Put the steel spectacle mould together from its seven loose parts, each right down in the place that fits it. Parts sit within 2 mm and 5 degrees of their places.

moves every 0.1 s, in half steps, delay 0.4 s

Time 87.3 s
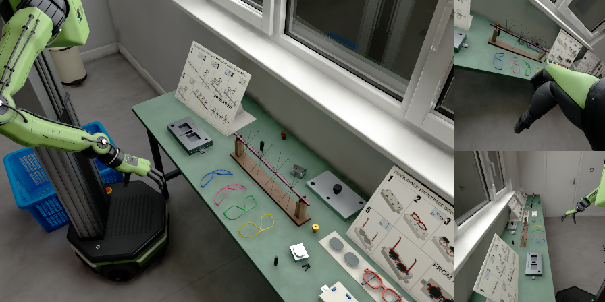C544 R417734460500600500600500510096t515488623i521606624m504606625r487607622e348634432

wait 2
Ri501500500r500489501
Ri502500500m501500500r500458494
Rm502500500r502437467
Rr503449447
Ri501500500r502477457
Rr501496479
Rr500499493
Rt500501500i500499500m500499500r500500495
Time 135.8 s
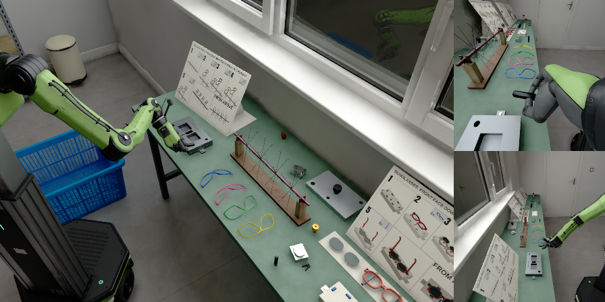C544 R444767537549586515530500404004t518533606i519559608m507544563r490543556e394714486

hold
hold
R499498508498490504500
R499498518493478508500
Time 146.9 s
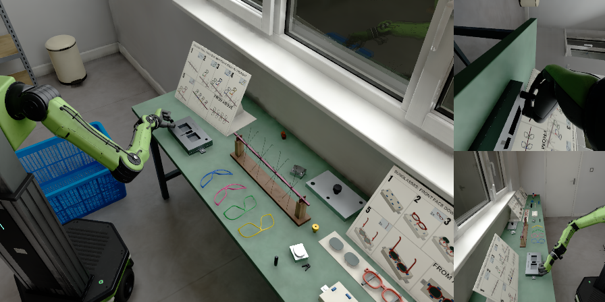C544 R425774588575553539453501588004t518532607i519559608m507544563r490543556e401732477

Rt499493500i499508499m500499503r500499502
Rt499496500m500500506r500498506
Ri499504500m500499507r500497507
Rm500500506r500498506
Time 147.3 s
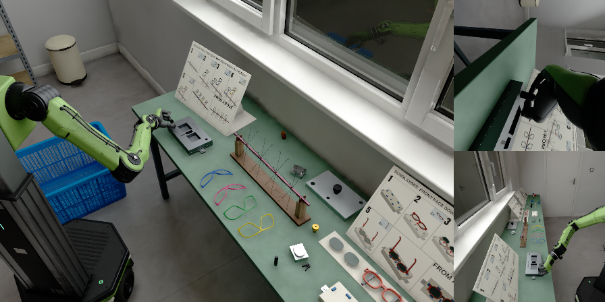C544 R425774588575554539453501588008t519530607i518561608m507544563r490543556e401732477

Rm500500505r500499504
hold
Rm500500502
Rr500500501
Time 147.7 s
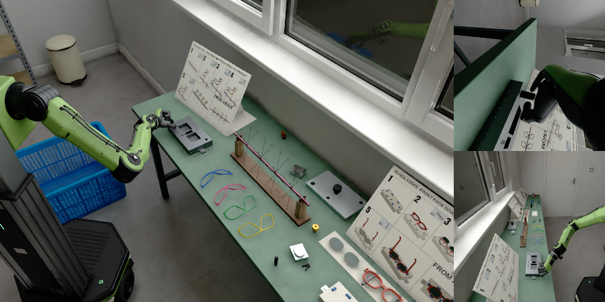C544 R425774588575554539453501588016t518525607i517568607m507543570r490541562e401732477

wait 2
R500496500
R500482500e500482500
R499464498m500500501e500464500
R499450498e502452499
R499448498e504450499
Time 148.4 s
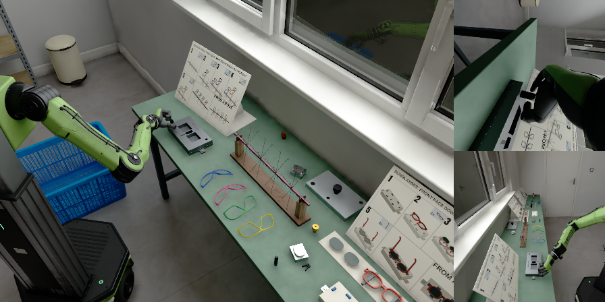C544 R425774588575554539453501588016t518525607i517568607m507543574r490540566e401732477

R500450500e503452500
R500460500e496460501
R500476500e491474502
hold
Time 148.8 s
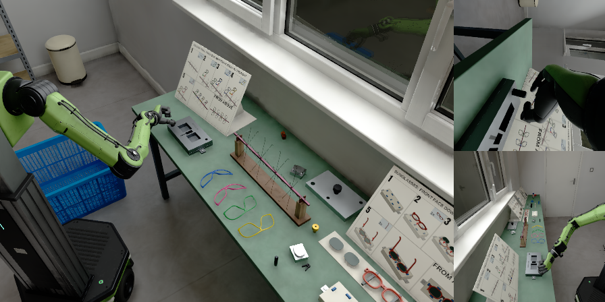C544 R425767588575554539453501588016t518525607i517568607m507543574r490540566e401725477

hold
hold
hold
R498498501
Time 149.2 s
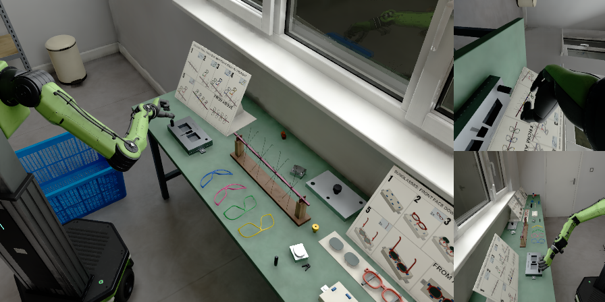C544 R425759588575554539453501588016t518525607i517568607m507543575r490540566e401717477

Rt500500501i500501503
Rt500495508i500509511m499501511
Rt500482516i500523517m498513533
Rt500471515i504531513m499544547
Rt499471508i506523505m501557537
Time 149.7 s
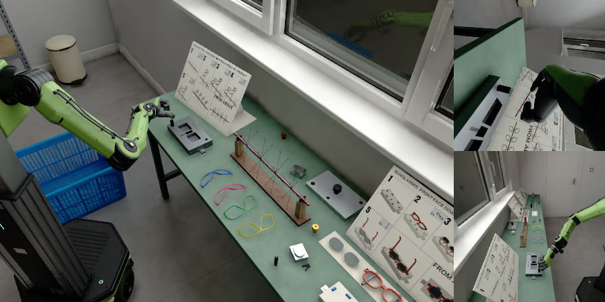C544 R425759588575554539453501588016t518525607i517568607m507543575r490540566e401717477

Rt499479501m502543517
Rt498490499i503505500m501523502
Ri502504500m500511500
Ri501503500
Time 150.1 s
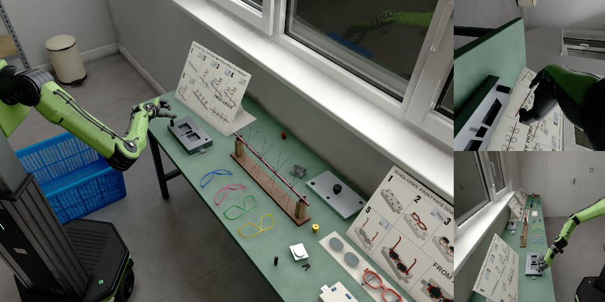C544 R425759588575554539453501588051t518508622i517592625m505556609r490540566e400717477

hold
R499496498501504504500t499509501i500489501m500490499
R496492495501510512500t499511501i500486501m500488499
R492486493502518519500t500514501i500487500m500489500
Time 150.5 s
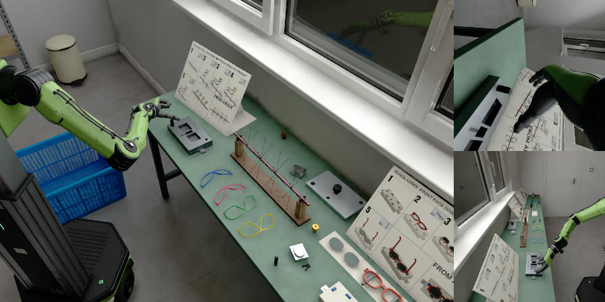C544 R425759588575554539453501588096t516488623i523605624m506603626r490540566e400717477

R491482492503522523500t500503500i500501500m500499500
R491480492505526526500t500507500i500499500m500496500r500500499
R490480490505526526500t500501500m500499500r500500501
R489478489507526525500t500506500i500495500m500497500r500500499
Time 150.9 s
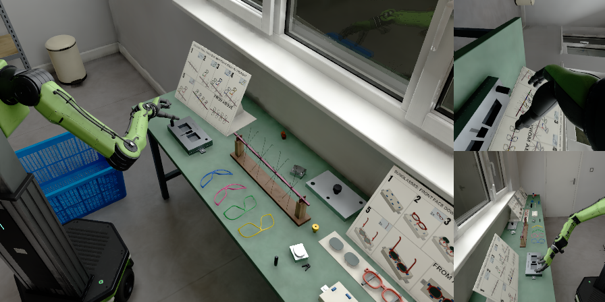C544 R424758588574556537456499590086t515495624i523595626m506598625r490540566e401716477

R489478489507526525500t500501500i500498500m500497500r500500501
R489478489508528524500t500503500m500498500r500500499
R487478487508528524500t500508500i500497500m500495500r500500498
R487476487510528523500t500499500i500499500m500499500r500500501
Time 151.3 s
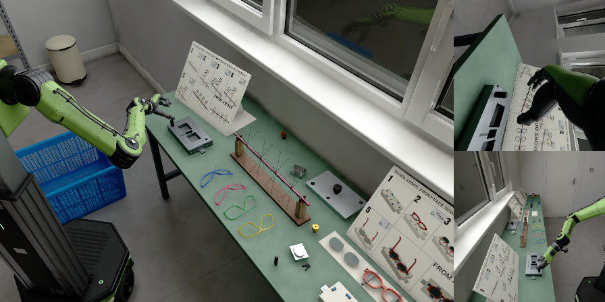C544 R422755585569568527473489596074t515503624i523592626m506593625r490540566e403714477

R487478487509528521500r500500501
R487476487510528520500i500501500
R488476484510528520500i500501500
R488476484513530520500
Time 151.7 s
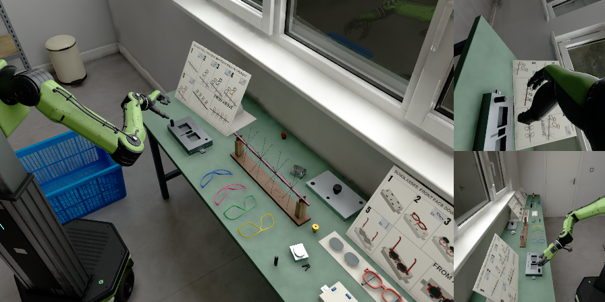C544 R420751582560578519495480598068t515507625i523589626m506590625r490540565e405711477

R488476484513530520500
R488474484514528517500
R489474483514528517500
R488474481515530516500
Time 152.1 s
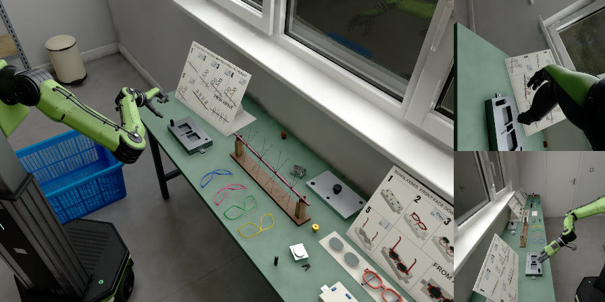C544 R417746579551585513518474595070t515505624i523589626m506590625r490540566e407709478

R490474480515530516500
R490474480517530515500
R490474480517530515500
R491474482517528512500
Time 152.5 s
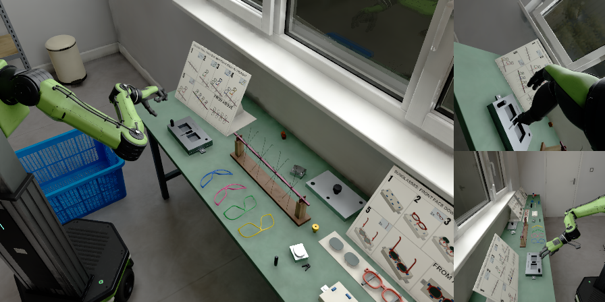C544 R414741576541590513541469586070t515504624i523589626m506590625r490540566e409706478

R492476483516524511500
R493480485515522509500
R495484487512518509500
R497488490508512504500
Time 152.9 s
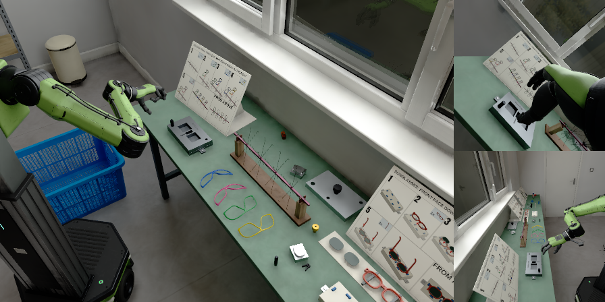C544 R411736572533593515562466571070t515504624i523589626m506590625r490540566e411704479

hold
R500498500500502500500
hold
hold
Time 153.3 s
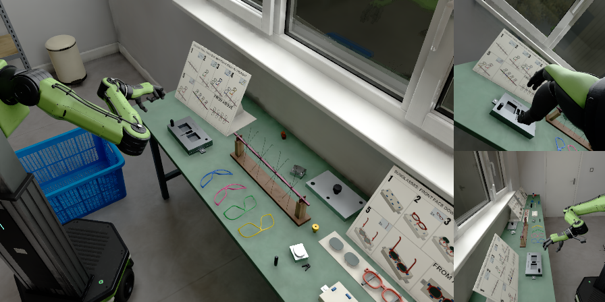C544 R410732569529593520575464556070t515504624i523589626m506590625r490540566e412701479

hold
B500500498
B500500492
B500500482
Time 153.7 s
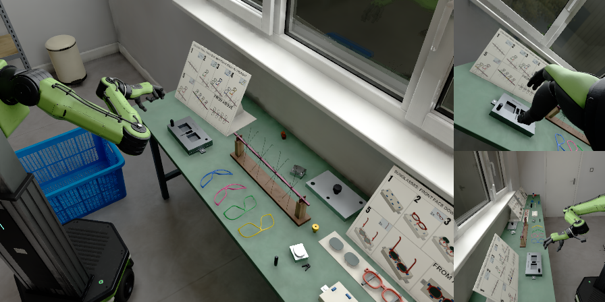C544 R410731568529593521576464554070t515504624i523589626m506590625r490540566e412701479

B500500472
R500500497 B500500463
B500500455
B500500446
R499500498 B500500439
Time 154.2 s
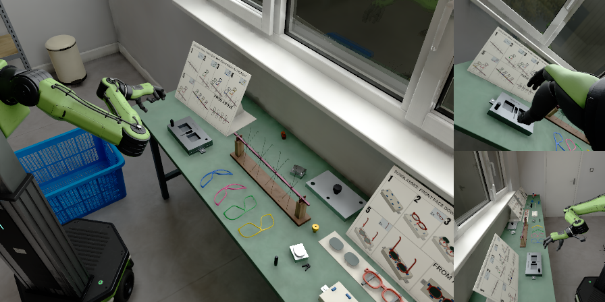C544 R412731566530593520577464552070t515504624i523589626m506590625r490540566e412701477

B501500433
B501500428
R500500500 B501500422
B500500419
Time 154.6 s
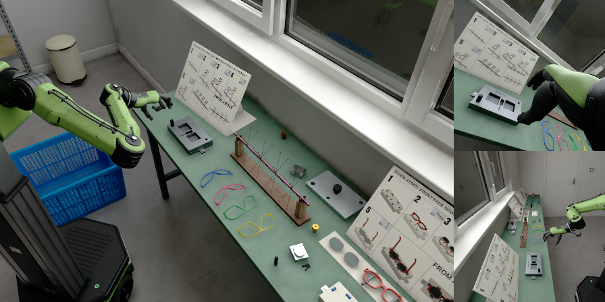C544 R421731550532593516583464542070t515504624i523589626m506590625r490540566e410701462

B500500416
B500500415
B501500414
R500500500 B501500414
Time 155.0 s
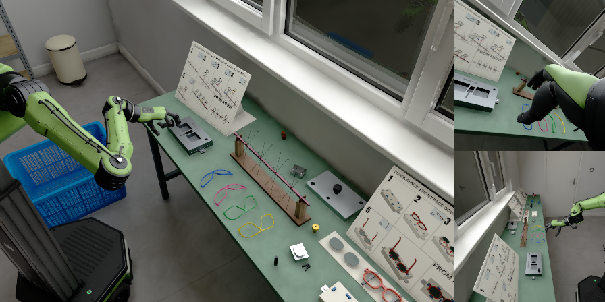C544 R431731523535593509590464524070t515504624i523589626m506590625r490540566e403700439

B501500416
B501500418
B501500423
B501500427
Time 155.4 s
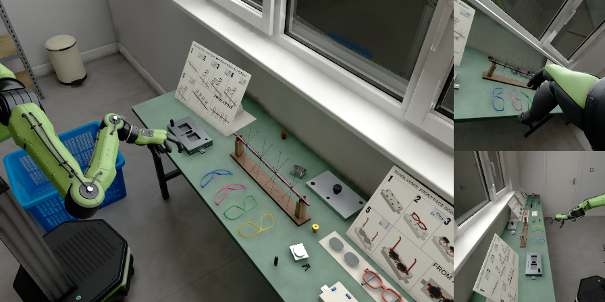C544 R435731489536593501593464502070t515504624i523589626m506590625r490540566e388700414

B500500434
B500501440
B500501448
R501498502 B501501456
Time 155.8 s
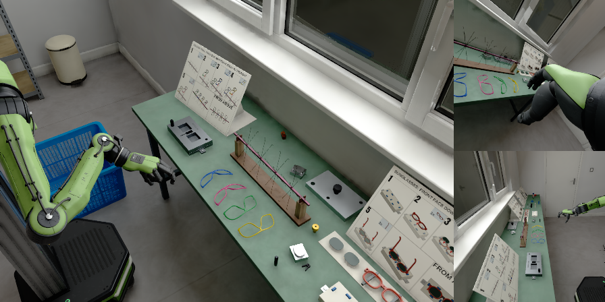C544 R432731456535593492591464480070t515504624i523589626m506590625r490540566e368700394

B501501464
B501501473
R500500503 B500501482
hold
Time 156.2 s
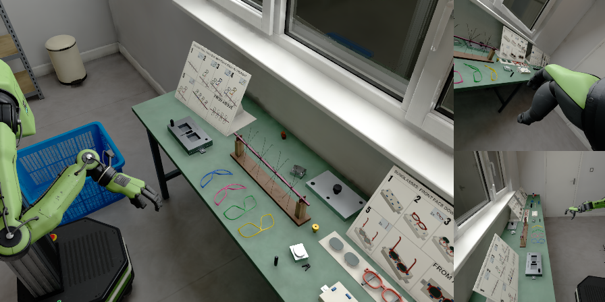C544 R424731432533593486586464464070t515504624i523589626m506590625r490540566e351700382

B506501499
R501498502 B518501501
B531501498
B543500492
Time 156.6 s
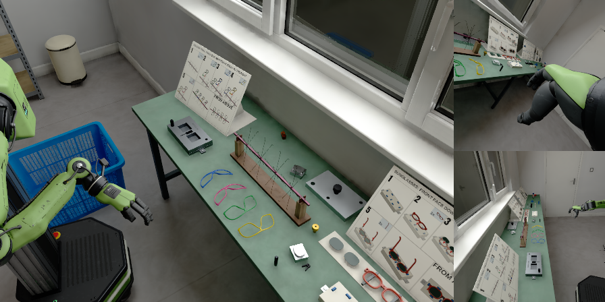C544 R420731421532593484583464457070t515504624i523589626m506590625r490540566e342701378

B553499491
B560499491
B565499493
B567499494
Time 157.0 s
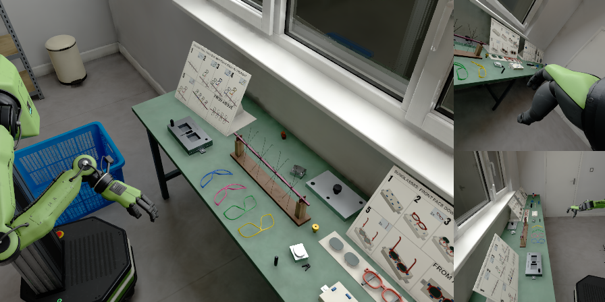C544 R426731425532593484583464458070t515504624i523589626m506590625r490540566e349701381

B565498494
B560498495
B552498497
B543499500
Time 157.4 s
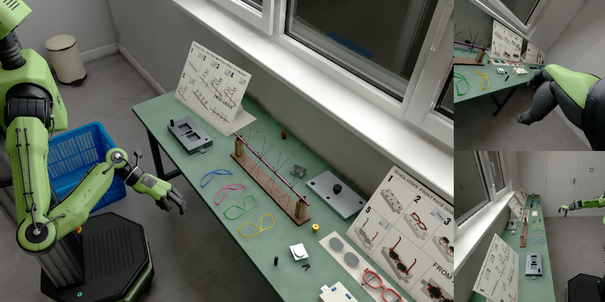C544 R449731432532593484583464458070t515504624i523589626m506590625r490540566e371701388

B530499501
B517499501
B505499503
B500499512
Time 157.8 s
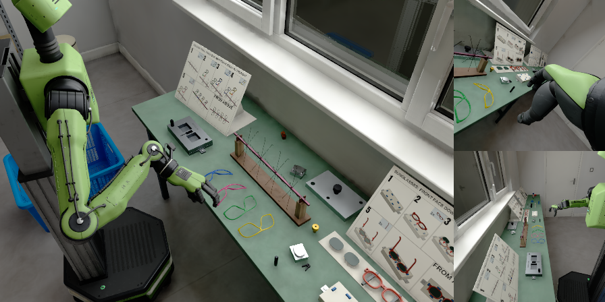C544 R472731438532593484583464457070t515504624i523589626m506590625r490540566e394701395

R497498500 B499499524
R502500503 B500499537
R505502504 B500499547
R502500503 B500499556
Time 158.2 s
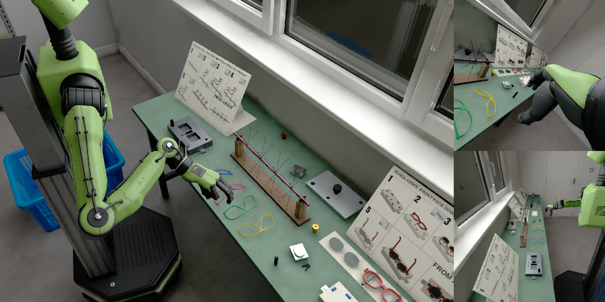C544 R480731441531593483583464457070t515504624i523589626m506590625r490540566e402701398

B500499565
B500499572
R501500502500498500500 B500499577
B500499580
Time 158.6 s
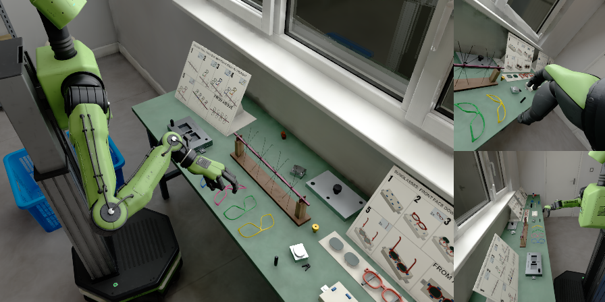C544 R486731453533593487586464464070t515504624i523589626m506590625r490540566e411702403

R498500501 B500499582
B500499583
B500499581
B500499577
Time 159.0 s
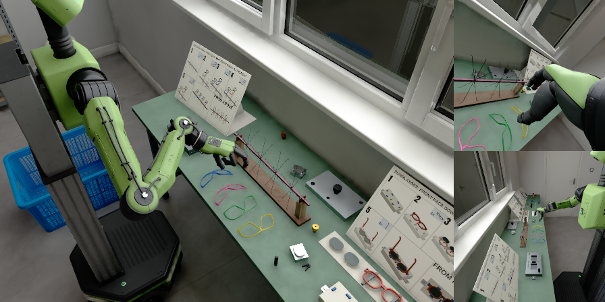C544 R494731480535593494592464483070t515504624i523589626m506590625r490540566e431702416

B500499572
B500499565
B500499556
B501499546
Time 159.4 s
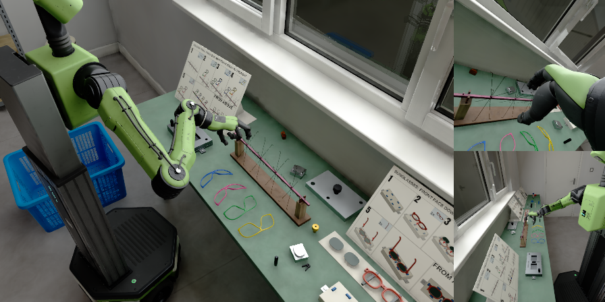C544 R496731513536593502593464505070t515504624i523589626m506590625r490540566e449702436

B501499535
R500500497 B501499525
B500499513
R500500497500502500500
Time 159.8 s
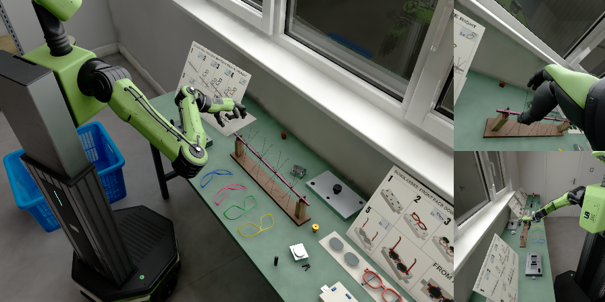C544 R492731540535593509591464523070t515504624i523589626m506590625r490540566e461702456

hold
hold
hold
B500500500
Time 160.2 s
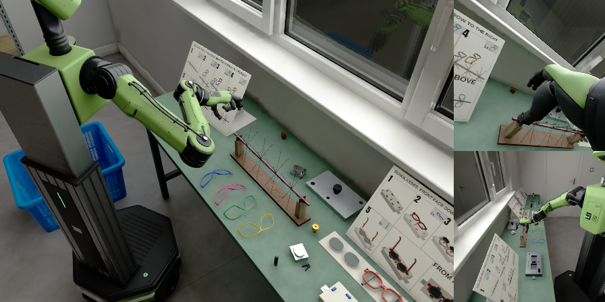C544 R489731550534593511589464530070t515504624i523589626m506590625r490540566e465701464

R500506500e500506500
R500518500e500518500
R500528500e500530500
R498526501e500528500
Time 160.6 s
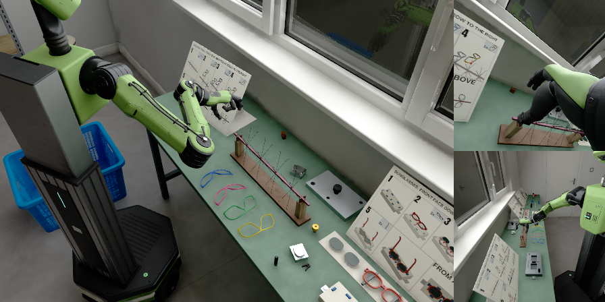C544 R489731550534593511589464529070t515504624i523589626m506590625r490540566e465702464

R498514501
hold
hold
hold
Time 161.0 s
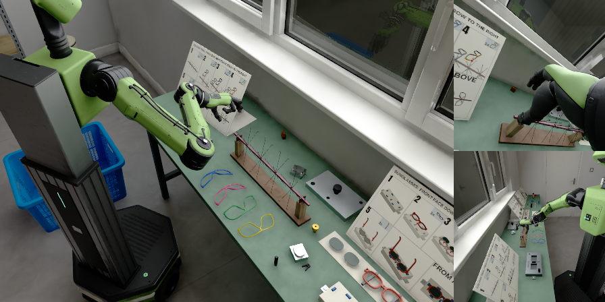C544 R489735550534593511589464529070t515504624i523589626m506590625r490540566e465705464

hold
R530502499499508498500
R563506499499518496500
R592508497499524496500
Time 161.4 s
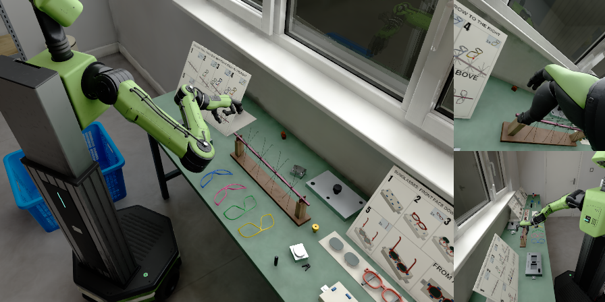C544 R489736550534593511589464529070t515504624i523589626m506590625r490540566e465707464

R603508493499528496500
R609504486499530496500
R609504481500532497500
R609504474502532499500
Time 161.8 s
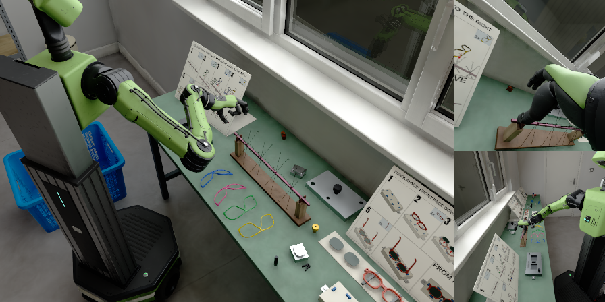C544 R497737550536593508590463522070t515504624i523589626m506590625r490540566e465708466

R607506468500534500500
R603506460501534502500
R601508454501536504500
R595512449502536506500
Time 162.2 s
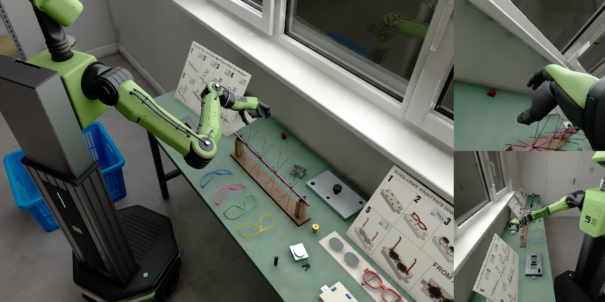C544 R519739547538592499592462502070t515504624i523589626m506590625r490540566e466711472

R588516444503536508500
R578520441503536510500
R566524441503536513500
R553530444504534515500
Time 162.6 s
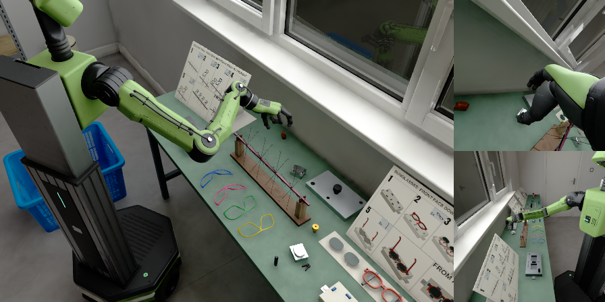C544 R540741539534594491591465479070t515504624i523589626m506590625r490540566e468712480

R541534445505532516500
R529540449505530519500
R519542452505530519500
R505546458506528521500
